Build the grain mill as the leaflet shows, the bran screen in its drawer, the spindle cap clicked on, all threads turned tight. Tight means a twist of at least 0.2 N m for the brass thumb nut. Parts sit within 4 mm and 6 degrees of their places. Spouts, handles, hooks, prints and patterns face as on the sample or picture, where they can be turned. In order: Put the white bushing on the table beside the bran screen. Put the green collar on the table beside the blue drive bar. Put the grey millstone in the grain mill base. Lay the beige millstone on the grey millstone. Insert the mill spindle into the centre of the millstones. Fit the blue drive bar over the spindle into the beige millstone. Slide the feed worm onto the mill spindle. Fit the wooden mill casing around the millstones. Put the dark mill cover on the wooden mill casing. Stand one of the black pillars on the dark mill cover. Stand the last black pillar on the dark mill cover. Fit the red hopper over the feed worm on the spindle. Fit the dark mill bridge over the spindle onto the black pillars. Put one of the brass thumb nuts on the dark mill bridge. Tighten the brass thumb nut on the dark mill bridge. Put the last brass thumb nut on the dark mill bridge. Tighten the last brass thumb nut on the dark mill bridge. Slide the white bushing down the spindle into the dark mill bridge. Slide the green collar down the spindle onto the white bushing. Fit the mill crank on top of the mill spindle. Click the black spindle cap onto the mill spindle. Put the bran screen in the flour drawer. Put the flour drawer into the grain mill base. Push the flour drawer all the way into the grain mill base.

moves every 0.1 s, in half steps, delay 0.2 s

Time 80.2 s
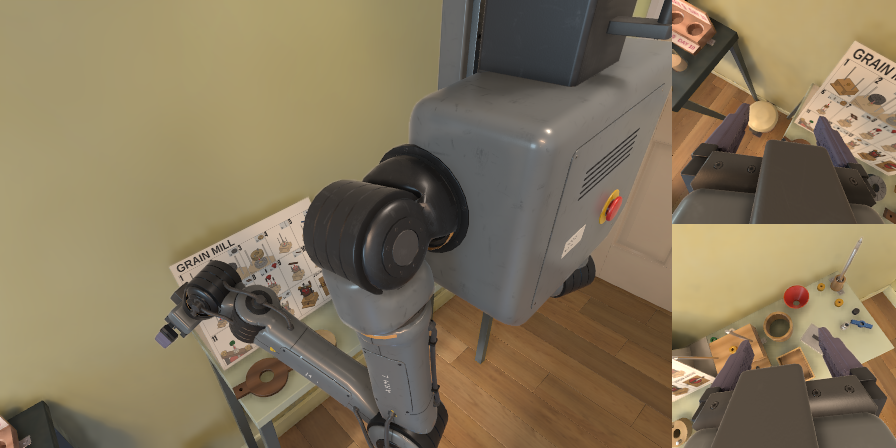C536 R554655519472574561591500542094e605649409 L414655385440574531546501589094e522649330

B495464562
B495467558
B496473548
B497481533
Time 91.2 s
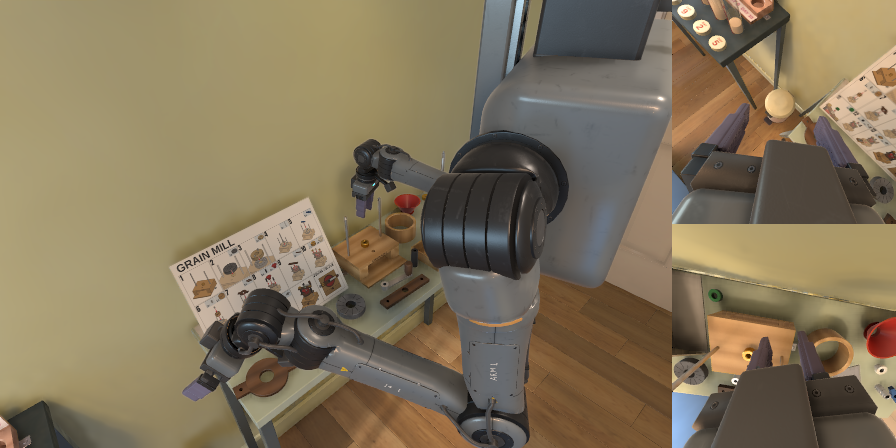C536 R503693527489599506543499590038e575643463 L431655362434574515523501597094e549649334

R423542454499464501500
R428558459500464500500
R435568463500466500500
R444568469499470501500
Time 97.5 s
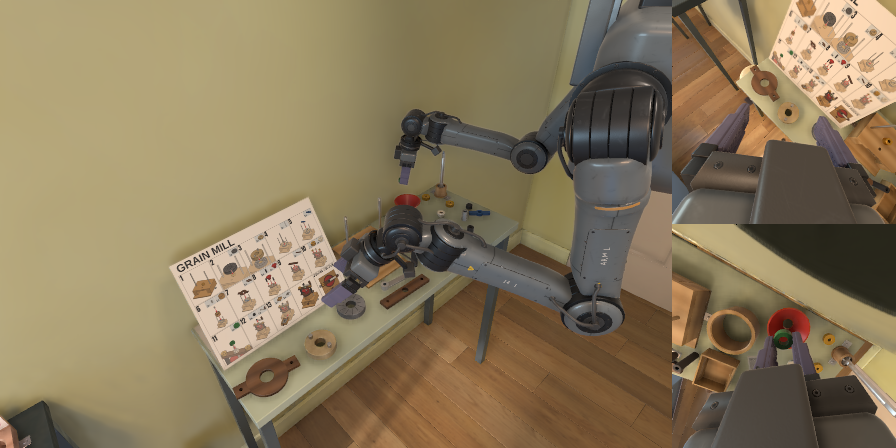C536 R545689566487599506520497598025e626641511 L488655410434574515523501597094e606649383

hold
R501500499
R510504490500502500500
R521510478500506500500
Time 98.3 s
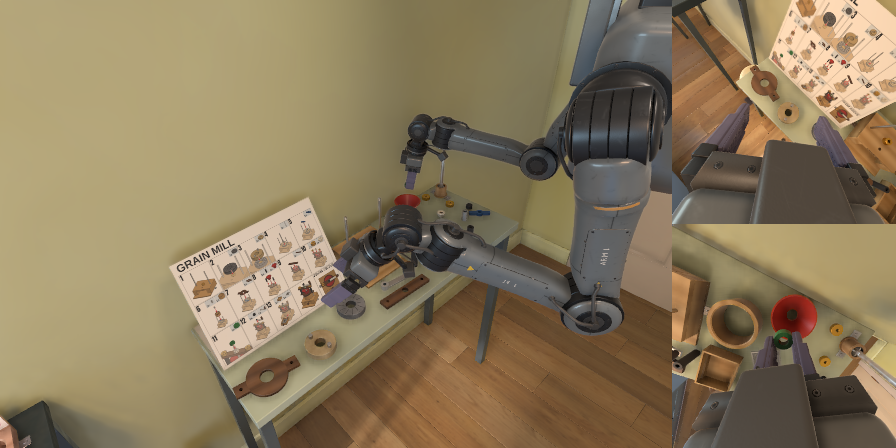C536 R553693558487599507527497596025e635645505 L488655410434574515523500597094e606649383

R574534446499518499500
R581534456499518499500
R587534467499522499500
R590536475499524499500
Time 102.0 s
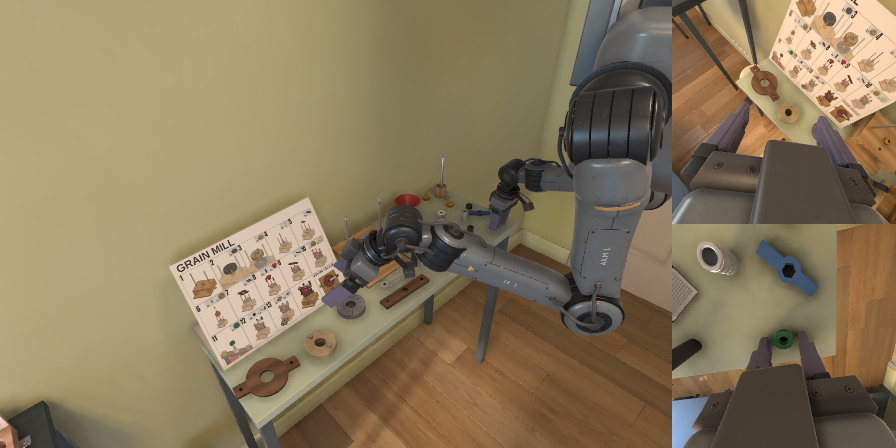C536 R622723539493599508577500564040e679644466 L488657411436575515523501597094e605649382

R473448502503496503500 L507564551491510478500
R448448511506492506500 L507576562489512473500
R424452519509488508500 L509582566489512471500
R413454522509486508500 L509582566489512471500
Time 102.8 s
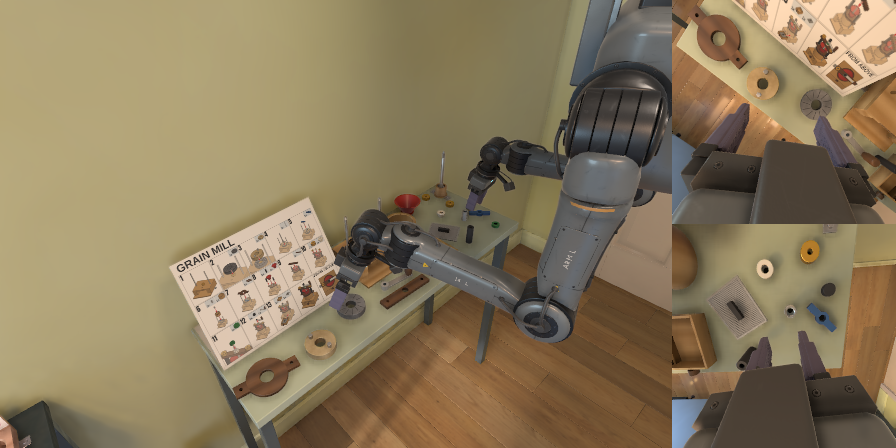C536 R595701544482597515566501575040e674648477 L492689436470595508539504592094e584649383

R425460517509488508500 L510578565491512472500
R445472511504492507500 L510574559490512473500
R466482506503494506500 L510568551490510476500
R483492503 L506554531495506485500
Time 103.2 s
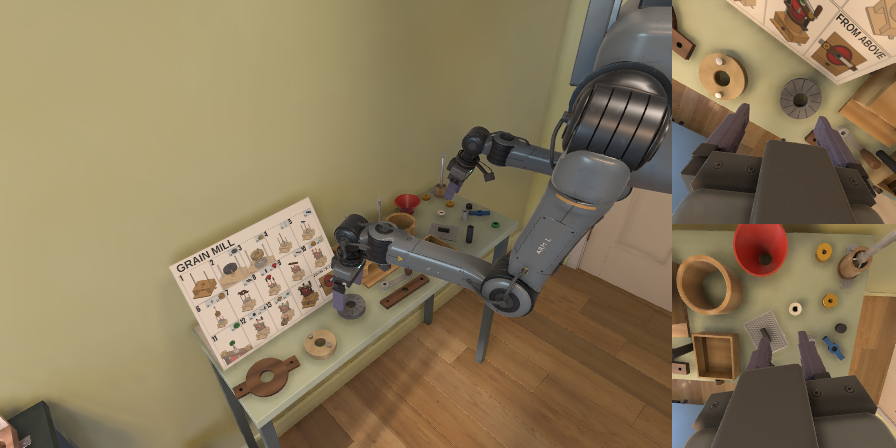C536 R580693548476595518559500580040e666650485 L494706450492600502548502588094e573646398

L505538515498502493500
L503520503
hold
hold
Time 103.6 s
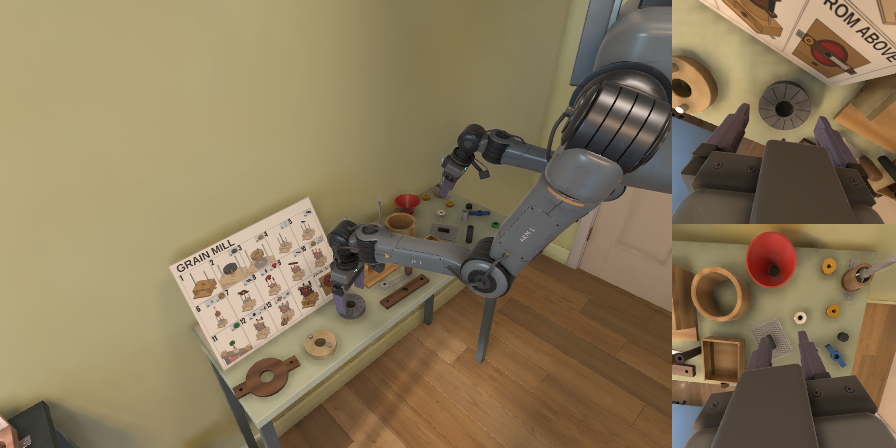C536 R577692548474595519558500581040e665650486 L495715455500600499550501586094e568644404

R500500500
L501502499
L500510500
L500520500
L500528503501500499500
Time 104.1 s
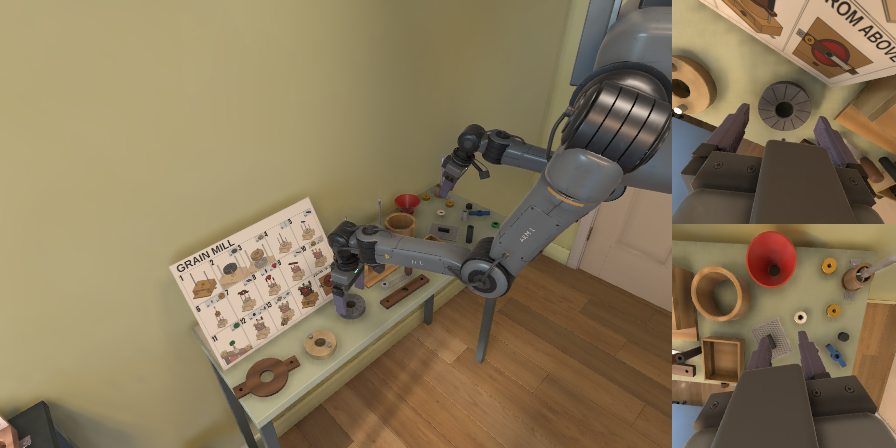C536 R577692548474595519558500581040e665650486 L495716455500600499550501586094e568644404

L500532503
L500528500
L500520500
L500512500
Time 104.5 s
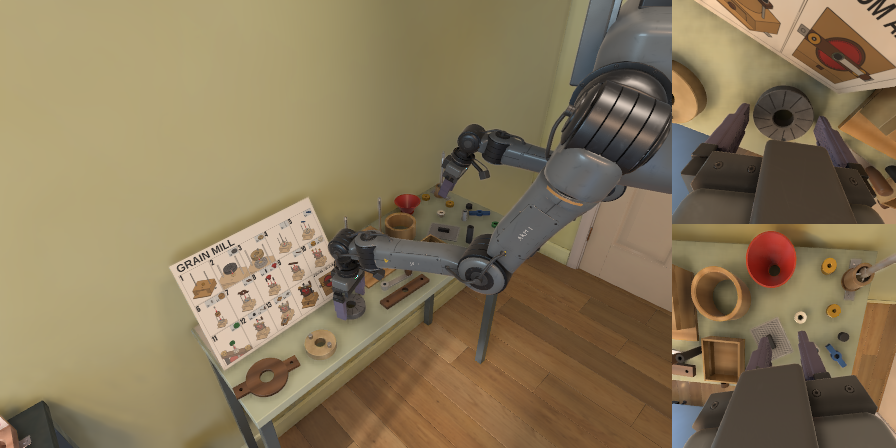C536 R577692548474595519558500581040e665650486 L495723455500600500550500586094e566643406

hold
hold
L500500500500500500478
hold
hold
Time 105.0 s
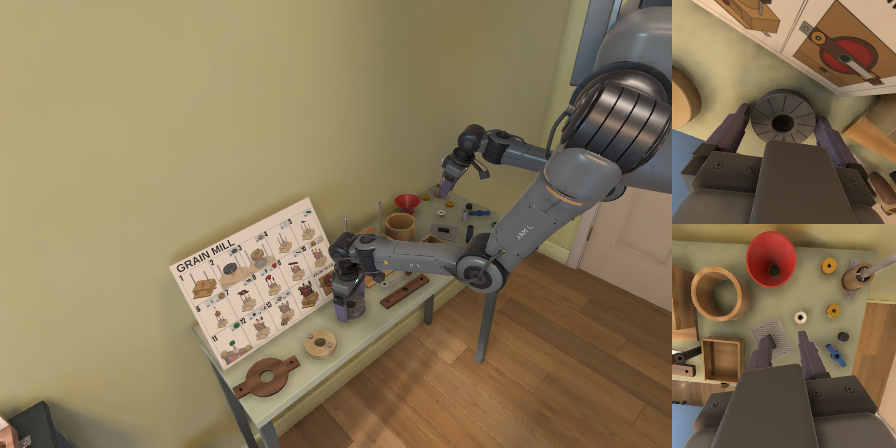C536 R577692548474595519558500581040e665650486 L495724455500600500550500586094e566643406

hold
hold
hold
hold
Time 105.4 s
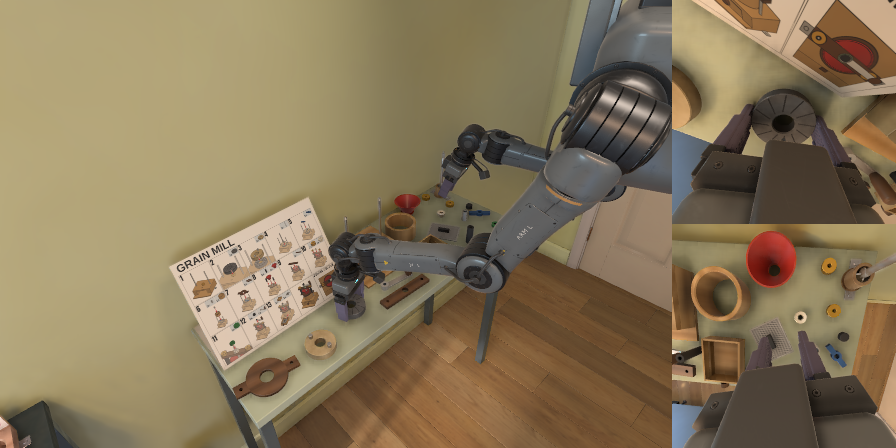C536 R577692548474595519558500581040e665650486 L495724455500600500550500586082e566643406

hold
L500482500
L501464501
L507454504500502500500
L519450509500506500500
L539456523500518500500
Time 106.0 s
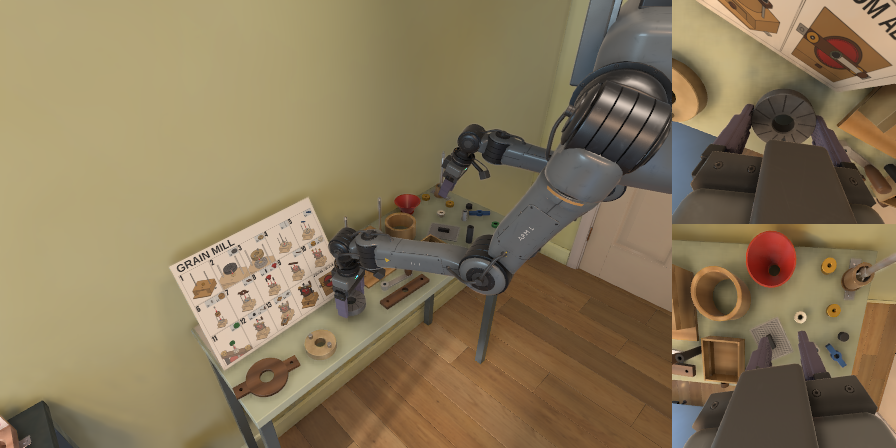C536 R577692548474595519558500581040e665650486 L495718455500600500551500586082e568644405

L559464537500528500500
L570468551500534500500
L574468562500536500500
L568470571500536500500
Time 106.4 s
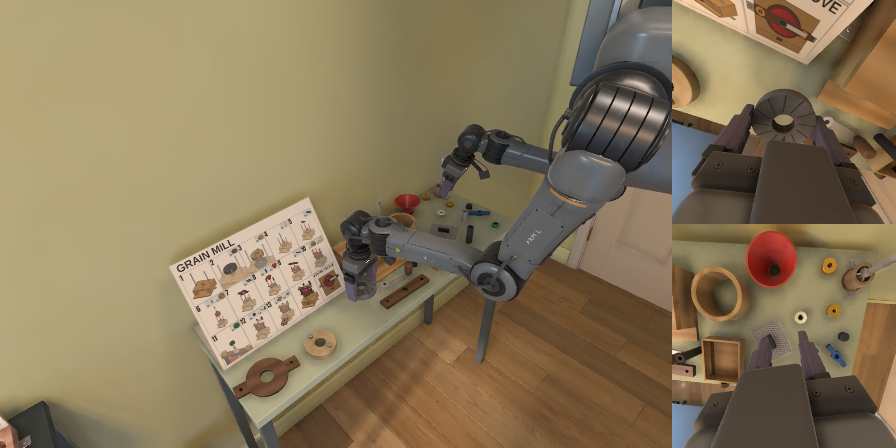C536 R577692548474595519558500581040e665650486 L507709463500600500566500575082e575646403

L555472575500538500500
L527478581500538500500
L502484588501538499500
L474490594501536499500
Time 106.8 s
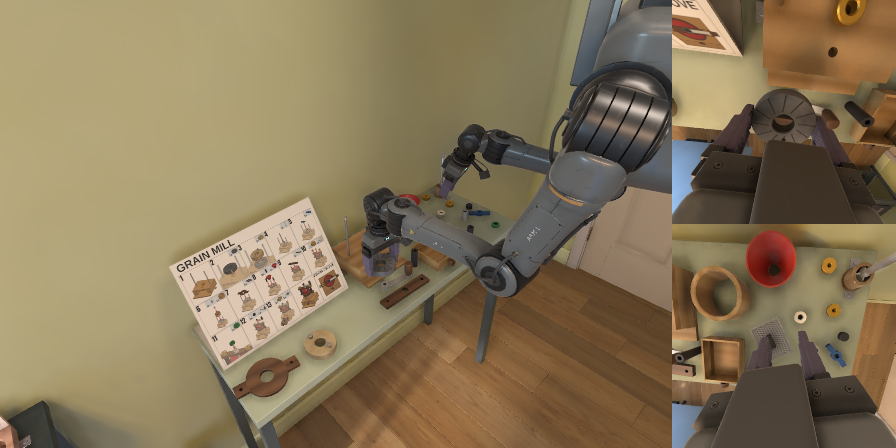C536 R578692548474595519558500581040e665650486 L519704479499600500585501553082e575645408

L457496594500536500500
L452498587500534500500
L456500575501528501500
L471506547501518501500
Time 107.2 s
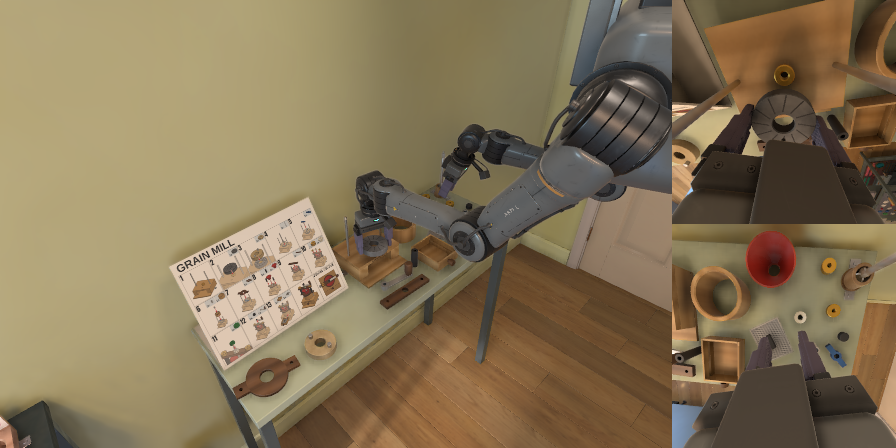C536 R577692548474595519558500581040e665650486 L512703500500600499596500527082e562632427

L486512523500508500500
L496510507
hold
L497500500501500501500
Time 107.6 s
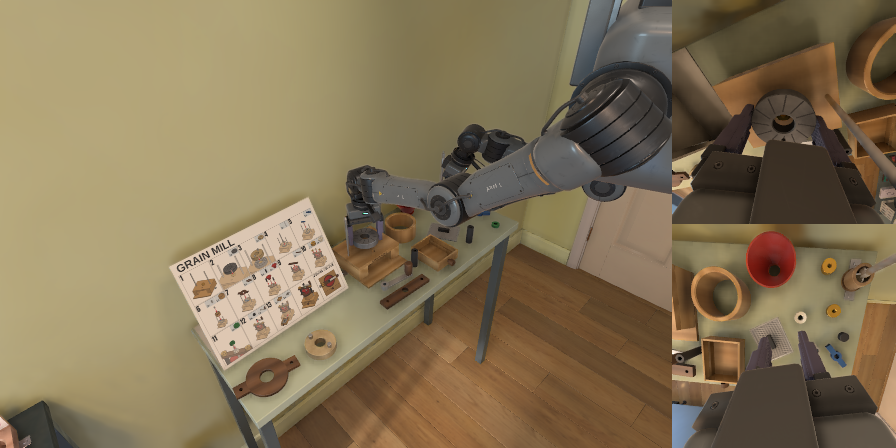C536 R577692548474595519558500581040e665650486 L508705507500600499598500519082e556623435

hold
hold
hold
L500502500501500499500
L500506500
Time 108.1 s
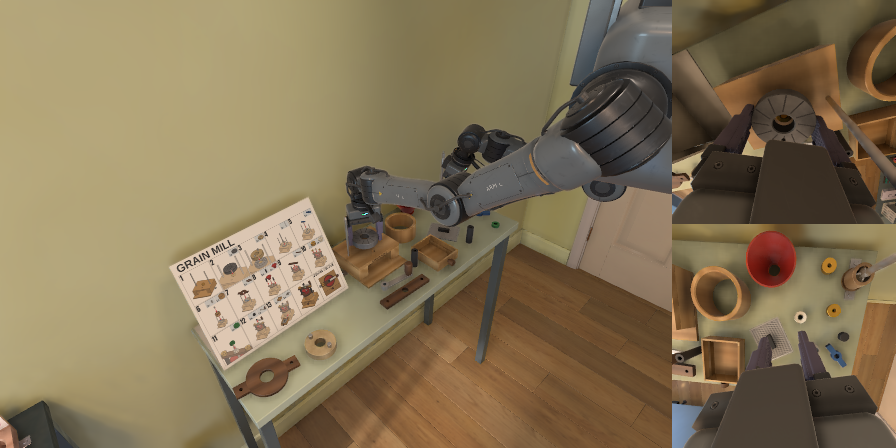C536 R577692548474595519558500581040e665650486 L507705507499600500598501518082e556623435

L500508500
L500508500
L499510501
L499510501
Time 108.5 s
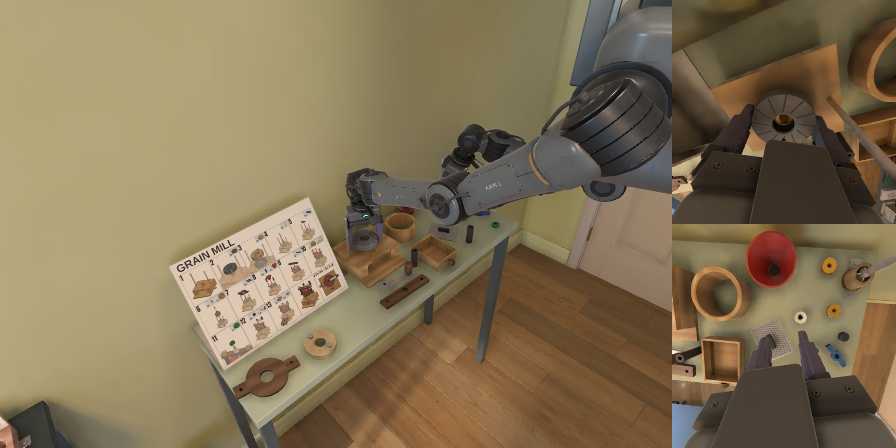C536 R577692548474595519558500581040e665650486 L508707507500600501598500518082e556622436

L499508501
L500508500
L500506500
hold
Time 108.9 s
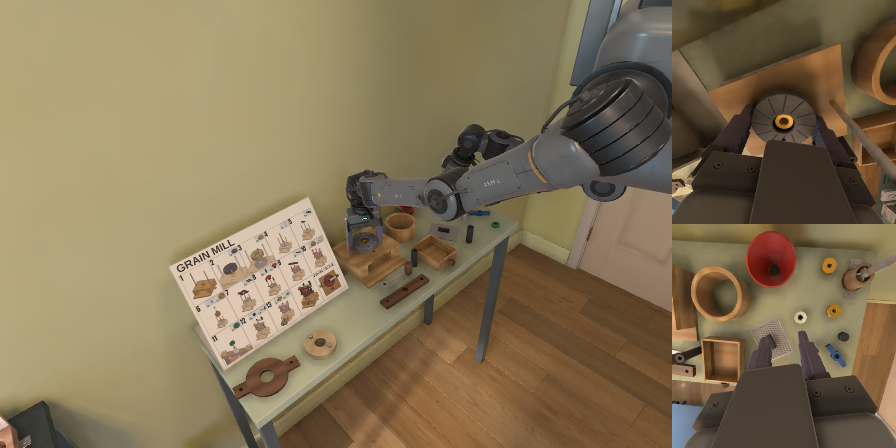C536 R577692548474595519558500581040e665650486 L507709507500600501598500518082e555620437

hold
L501500501500502500512
L500500500
L500500500500500500500
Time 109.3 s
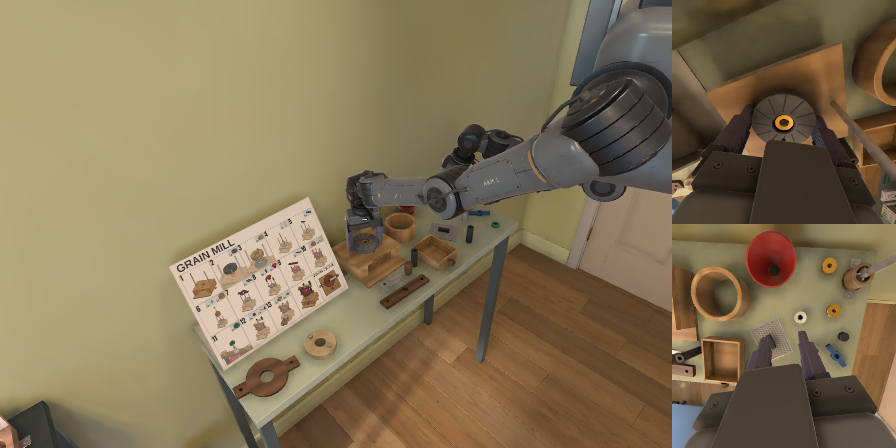C536 R577692548474595519558500581040e665650486 L507709507500600500598500518082e554620437

hold
hold
hold
L500484500
L501466499
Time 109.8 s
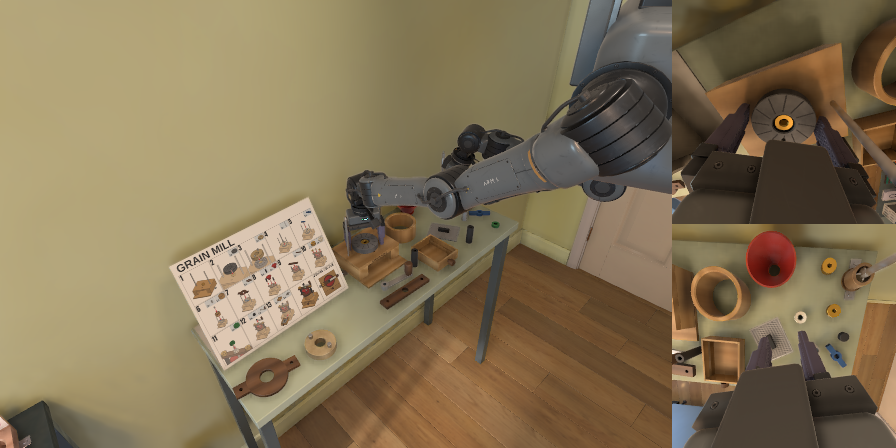C536 R577692548474595519558500581040e665650486 L507709507500600500598500518094e554620437

L514462486500498500500
L530468468500496500500
R501500499 L545486444501492501500
L546500425501490501500
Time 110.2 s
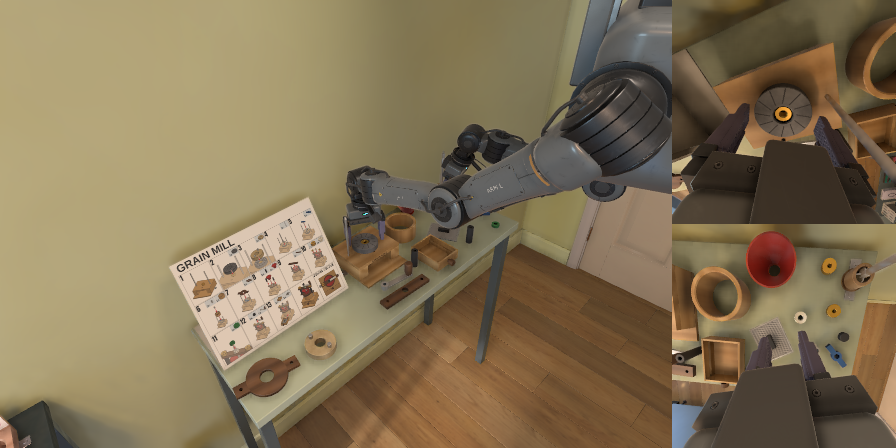C536 R577692548474595519558500581040e665650486 L509702505500600501598500519094e560630430

L518508409500490500500
L482510403500490500500
L458510402500490500500
L448510404500490500500
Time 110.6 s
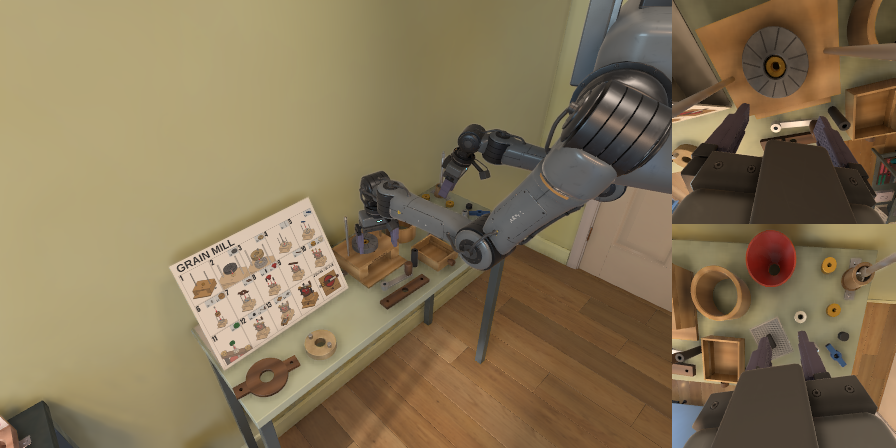C536 R578692548474595518558500581040e665650486 L515702488499600502597501526094e570642413

L447508405499490499500
L447508405499492499500
L447508405500492500500
L448510404500490500500
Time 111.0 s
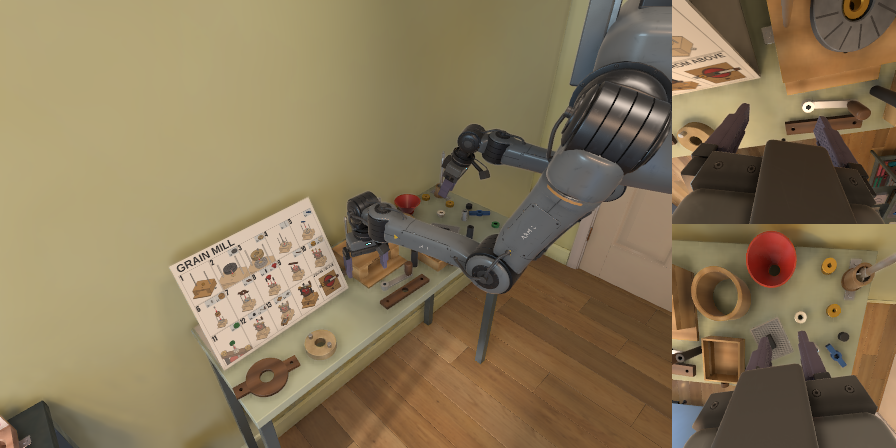C536 R577692548474595518558500581040e665650486 L504704466499600502594500533094e571645404

L446508406500490500500
L441510408499492501500
L437512412497490500500
L433512417499488499500
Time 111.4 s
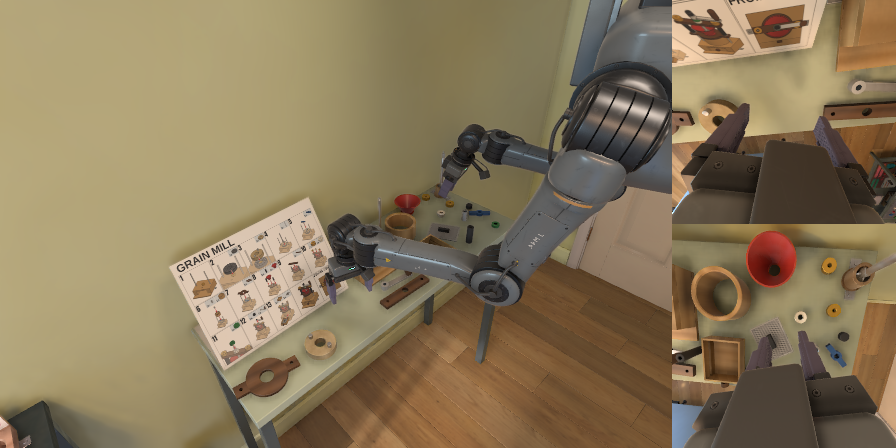C536 R577692548474595519558500581040e665650486 L492706445499600502592500539094e569646398

L433512425499488499500
L442514436497490500500
L461520460499492501500
L481524479500496500500
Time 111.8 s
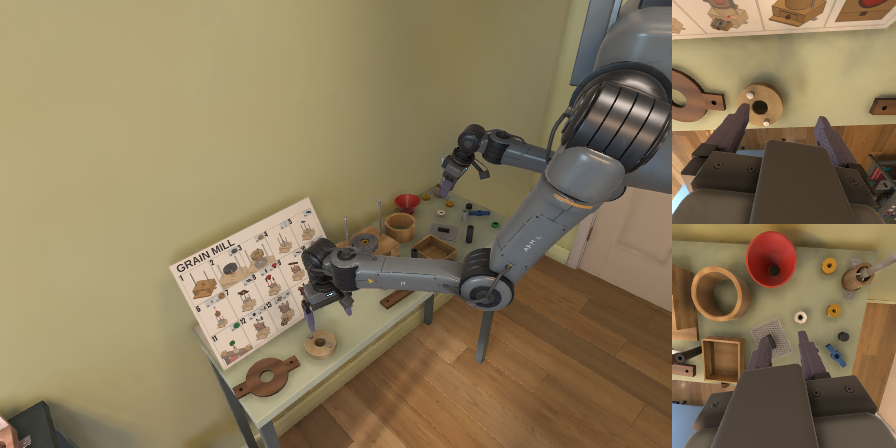C536 R577692548474595519558500581040e665650486 L478709427500600500588500547094e560643395

L494518492
hold
hold
hold
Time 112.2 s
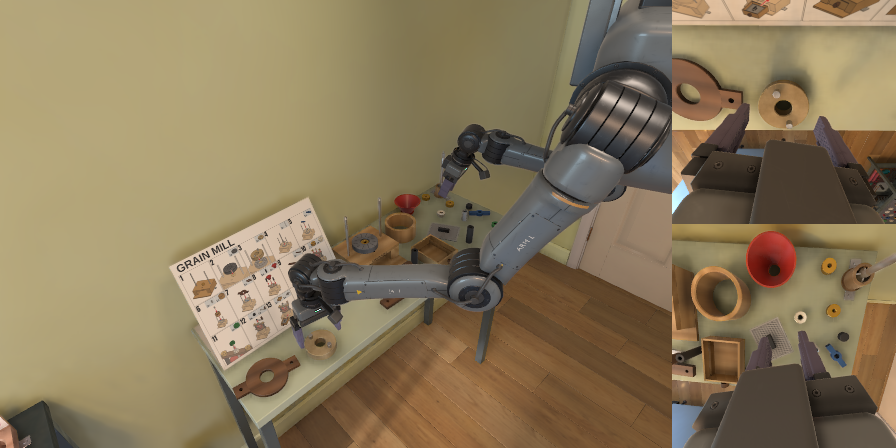C536 R577692548474595519558500581040e665650486 L474713423500600500587500549094e557641394

L501514501
L501528501
L501534501
L500536500
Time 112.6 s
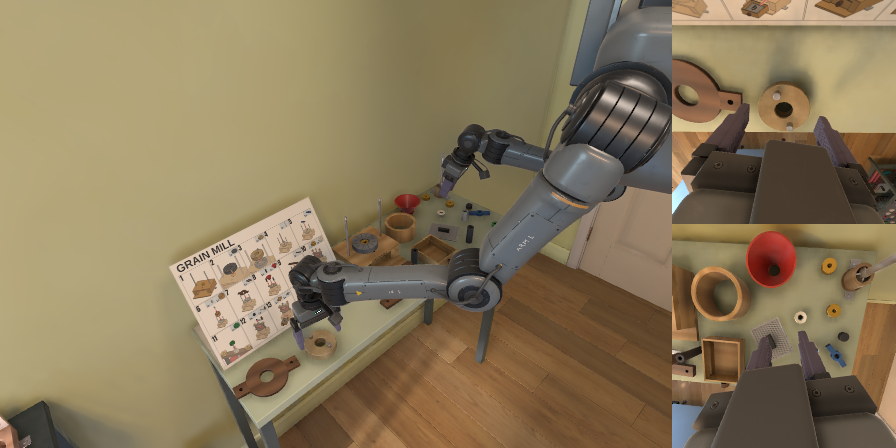C536 R577692548474595519558500581040e665650486 L474716423500600500587500549094e556641393

L500536500
L500528500
L500516500
hold
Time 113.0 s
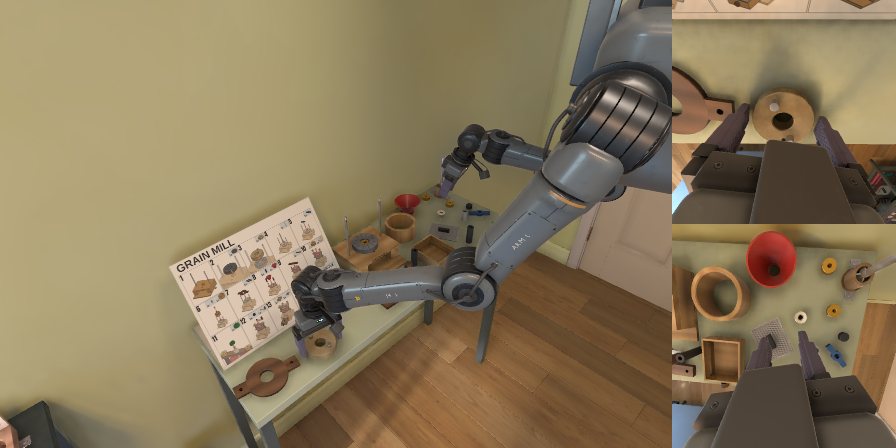C536 R577692548474595519558500581040e665650486 L474723423500600500587500549094e554640394

hold
L500500500500500500478
L500500500
hold
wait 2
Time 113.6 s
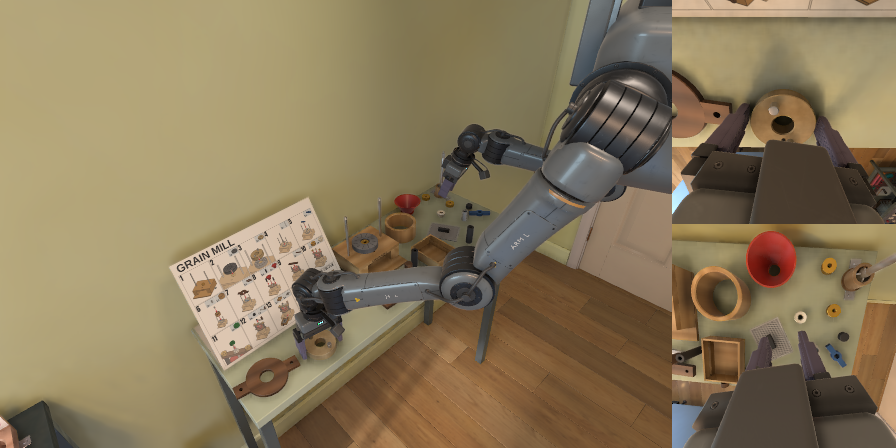C536 R577692548474595519558500581040e665650486 L474724423500600500587500549094e554640394

hold
hold
hold
L500482500
L502464504
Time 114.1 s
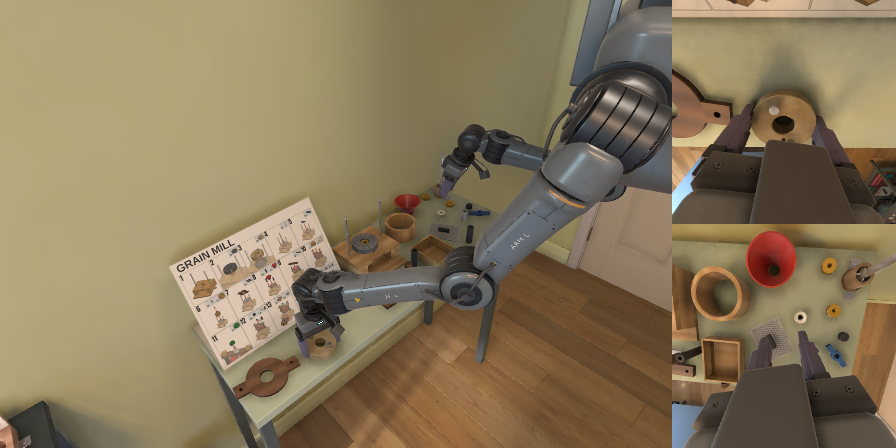C536 R577692548474595519558500581040e665650486 L474724423500600500587500549082e554640394

L507450515500502500500
L520442531500504500500
L539450554500508500500
L553462575500512500500
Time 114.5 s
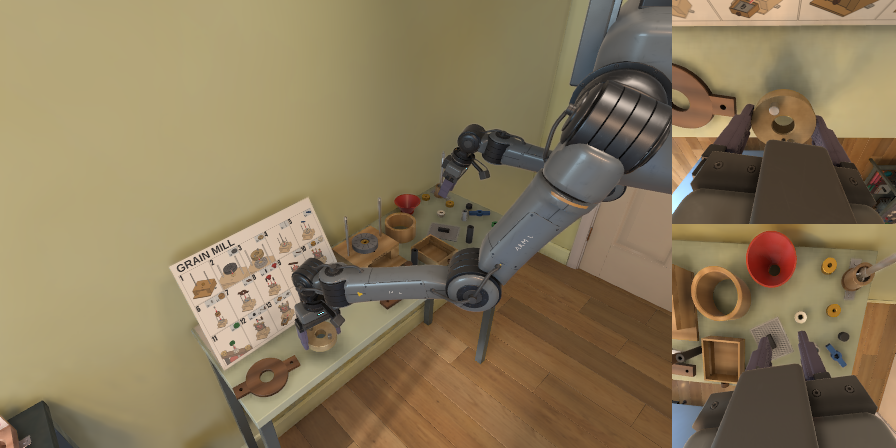C536 R577692548474595519558500581040e665650486 L476714426500600500588500548082e559642394

L559472586500512500500
L559474586500512500500
L559478586500512500500
L559480589500512500500
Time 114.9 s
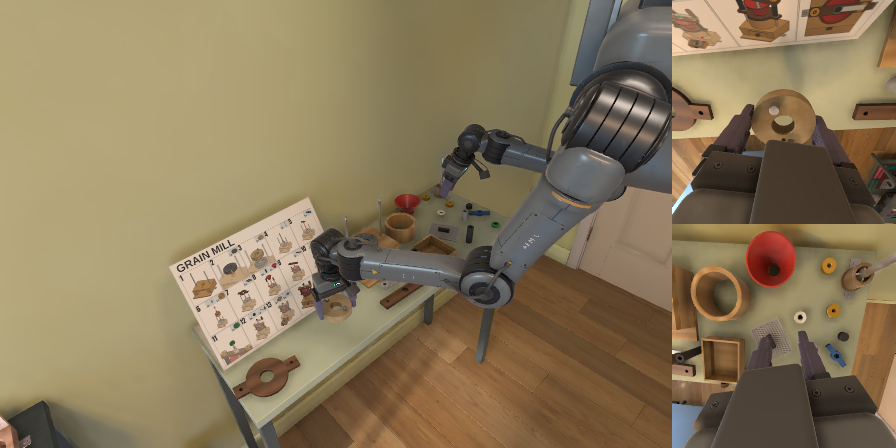C536 R577692548474595519558500581040e665650486 L489707444499600500592501540082e566644399

L557482591500510500500
L559484592501510499500
L557484591501512499500
L557484591500512500500
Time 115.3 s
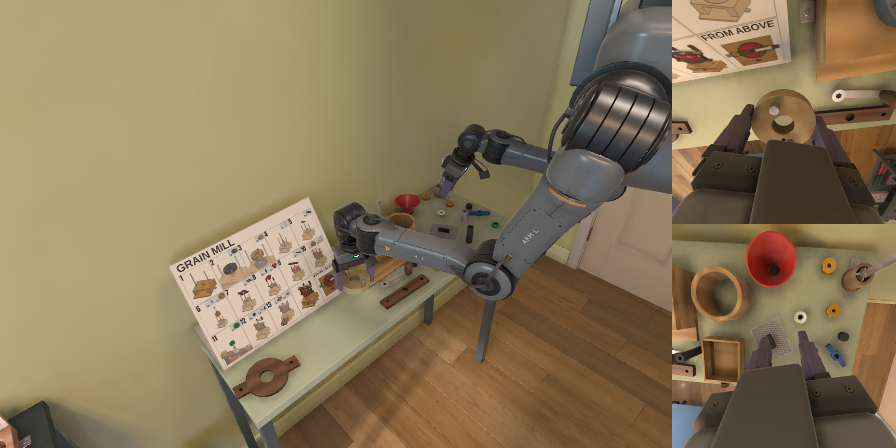C536 R577692548474595519558500581040e665650486 L502703464499600500595500532082e570644405

L557484591500510500500
L553486592500510500500
L528490596500510500500
L499496596501510499500
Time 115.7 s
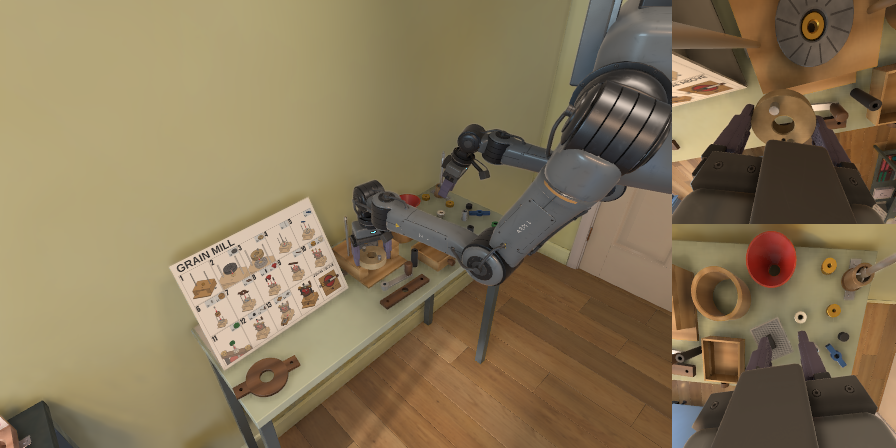C536 R577692548474595519558500581040e665650486 L515700485499600500597501524082e570642414

L471500588501508499500
L456506572500506500500
L463510548
L478514526
